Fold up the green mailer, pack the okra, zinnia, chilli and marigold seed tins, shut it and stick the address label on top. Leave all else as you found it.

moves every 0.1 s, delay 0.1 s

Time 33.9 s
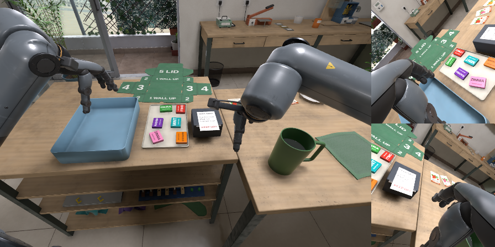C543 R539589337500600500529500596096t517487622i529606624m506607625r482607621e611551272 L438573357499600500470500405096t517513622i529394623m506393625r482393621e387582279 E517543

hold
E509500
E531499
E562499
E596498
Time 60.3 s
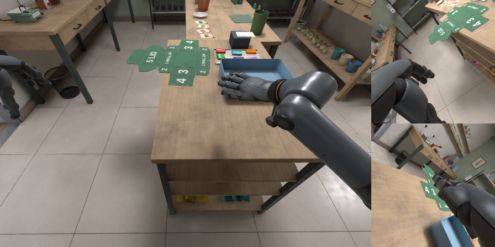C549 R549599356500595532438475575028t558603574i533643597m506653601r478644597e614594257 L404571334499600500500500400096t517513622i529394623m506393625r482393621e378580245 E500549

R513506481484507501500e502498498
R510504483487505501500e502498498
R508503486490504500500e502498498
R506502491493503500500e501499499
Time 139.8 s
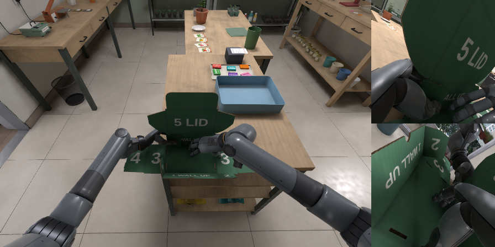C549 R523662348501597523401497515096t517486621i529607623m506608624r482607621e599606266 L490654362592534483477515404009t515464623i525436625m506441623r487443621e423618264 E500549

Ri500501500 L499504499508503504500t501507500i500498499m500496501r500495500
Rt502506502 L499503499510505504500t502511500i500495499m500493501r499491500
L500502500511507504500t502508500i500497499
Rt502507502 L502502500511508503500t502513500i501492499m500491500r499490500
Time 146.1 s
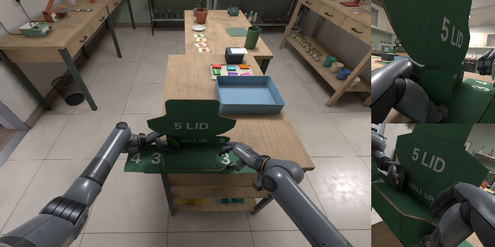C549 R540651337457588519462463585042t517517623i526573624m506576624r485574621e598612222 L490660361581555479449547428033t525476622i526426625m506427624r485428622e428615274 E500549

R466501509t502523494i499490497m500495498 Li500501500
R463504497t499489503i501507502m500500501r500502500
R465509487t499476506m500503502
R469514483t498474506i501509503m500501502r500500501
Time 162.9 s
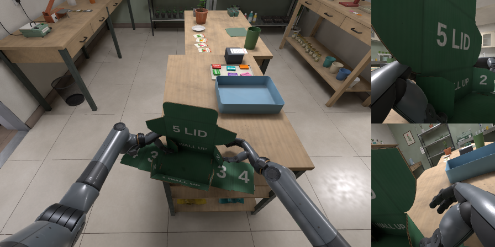C549 R540653346413545521519491598063t515509623i527588625m506589624r484588621e594615227 L489657360580558485448554434054t518488620i527417625m506417625r484417621e427616271 E500549

R484504501499500506500t503488500
R484504502498499505500t504490500
R485503502498499505500
Rt504495500
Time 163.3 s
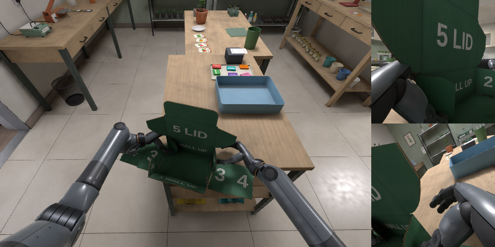C549 R536653346410540520519493598072t515501624i527589625m506589624r484589621e593616228 L489657360580558484448554434055t518488620i527417625m506417625r484417621e427616271 E500549

R494502502t504499500
R496502502t503501500
Rt503503500
Rt503504500
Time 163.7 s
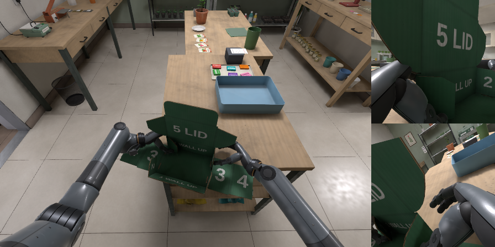C549 R534654346409538519518494598075t517498624i527589625m506589624r484589621e592617229 L489657360580558484448554434055t518488620i527417625m506417625r484417621e427616272 E500549

Rt503505500
Rt503506500
R497502502499502502500t500506500i500498500m500498500r500499500
R494502501499503503500t500506501
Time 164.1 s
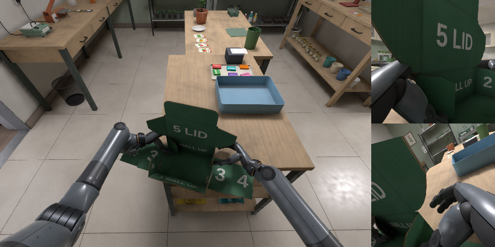C549 R534654345409538519518494598073t517499623i527589625m506589624r484589621e592617229 L489657360580558484448554434055t518488620i527417625m506417625r484417621e427616272 E500549

R491502501499504503500t500515501i500493500m500495500r500498500
R490503500499504504500t501525499i499487499m500492499r500498500
R490502500499503504500t502525498i499487499r500495500
R491501501499502503500t502530495i499484498m500489499
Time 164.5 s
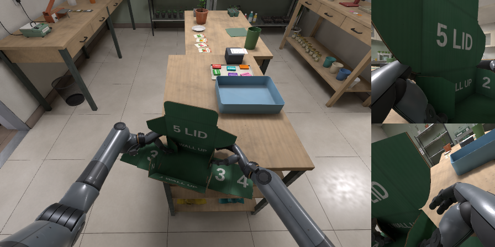C549 R531654344408533523523496597050t516515624i526579625m506583624r484587621e589618226 L490657360580558484448554434055t518488620i527417625m506417625r484417621e427616272 E500549

R492501502499501503500t500494500i500503500m500499501r501494500
R492501503t500486501
R492501503499500503500t500482502i501506501m500501501r500495500
R493501504499499503500t500494501
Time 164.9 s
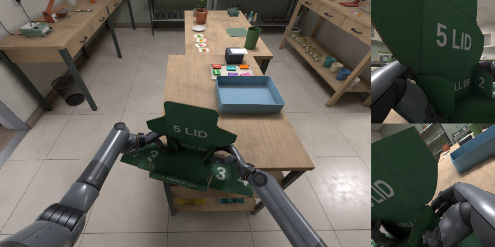C549 R528653344408530524524498597041t517520623i526576624m506579624r484581621e587619226 L489657360580558485448554434054t518488620i527417625m506417625r484417621e427616271 E500549

R494501505499499503500i500499500r500495500
R495500506t501510500i500497500r500495500
R494500507499500502500t501510499
R494501507t501509499m500499500r500497500
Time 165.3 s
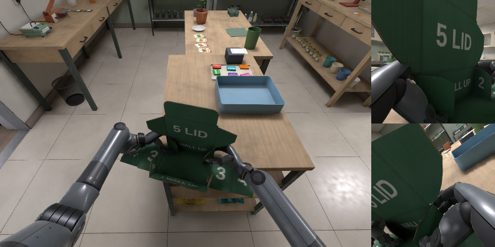C549 R525653345406527522523500597045t516516624i526576624m506578625r485575621e586620228 L489657360580558485448554434054t518488620i527417625m506417625r484417621e427616271 E500549

R496501507t501507499i500497500m500497500r500497500
R497501507500500500500r500497500
R497502506t501505500i500497500m500497500r500497500
R497502505t500505500i500497500m500497500r500497500
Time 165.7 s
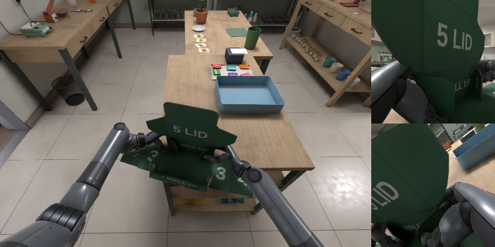C549 R523652347406526522523500597035t517522623i526573624m506575625r485571621e585620229 L490657360580558485448555434054t518488620i527417625m506417625r484417621e427616271 E500549

R497502504r500497500
R497502503t500504499i500497499m500497499r500497500
R498502503t501504499i500497499m500497499r500497500
R498502503t501505499i500497499
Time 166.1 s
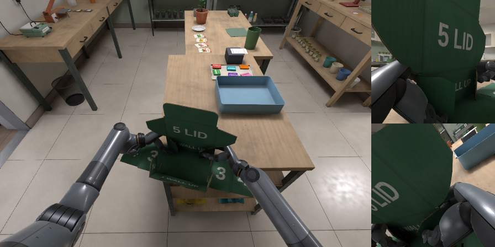C549 R522652347406526522523500597029t517526623i526570624m506572624r486568621e585621230 L489657360580558485448555434054t518488620i527417625m506417625r484417621e427616271 E500549

R497502504t501505499i500497500m500498500
R497502503t500505499m500498500r500499500
R498502503t500506499i500497500m500498500r500499500
Rt500506499i500497500m500497500r500498500
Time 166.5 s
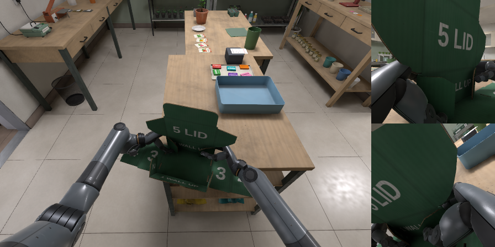C549 R521652348406526522523500597020t517531622i525566624m506569624r486566621e584621230 L490657360580558485448555434054t518488620i527417625m506417625r484417621e428616271 E500549

Rt501506499i500496500m500497500r500498500
Rt501507498i500496499m500496499r500497500
Rt501507498i500495499m500496499r500497500
Rt501508498i500495499
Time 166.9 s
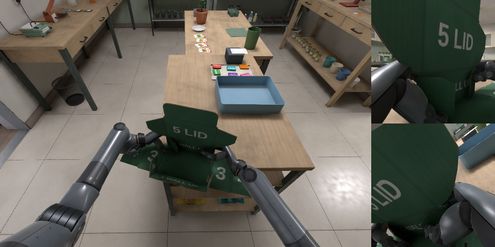C549 R521652348406526522523500597011t518536621i525562623m506565623r486564621e584621230 L490657360580558485448555434054t518487620i527417625m506417625r484417621e428616271 E500549

Ri500495499m500497500r500496499
Rt500507498i500494499m500497500
Rt500508498i500494498m500497500r500496499
Rt501510497i499493498m500496499 L500512500
Rt501512496i499492497r500496499 L500508500e499500499
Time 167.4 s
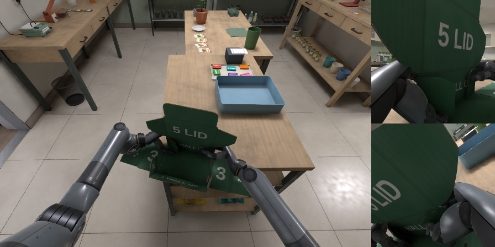C549 R521652348406526523523500597006t518539621i525560623m506562623r486563621e584621230 L489657360580558485448555434054t518487620i527417625m506417625r484417621e427616271 E500549

Rt501513495i499491497m500496499r500495498 L500502500
Rt502514495m500496499 L500498501
Rt502515494i499490497m500495499 L500495501
R501502503500499500500t502517494 L499497501501499500500t489509498
